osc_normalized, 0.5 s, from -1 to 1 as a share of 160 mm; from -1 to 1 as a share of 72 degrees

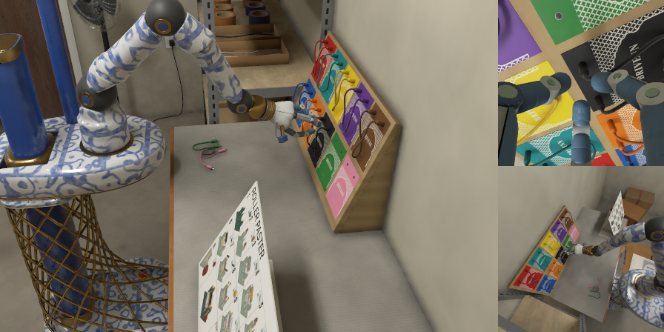R 688 -41 192, 90 9 -42, -31 80 -51, 23, tips 0 -19 147, 17 10 147, -17 10 146. Base. Camera 326 -1332 963, 10 81 -57, 99 -13 -1

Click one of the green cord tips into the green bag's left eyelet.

[-0.180, -0.032, 0.093, 0.000, 0.000, 0.000, 0.69, 0.000, 0.000, 0.000, 0.000, 0.000, 0.000, 0.000, 0.000, 0.000, 0.000, 0.000, 0.000]
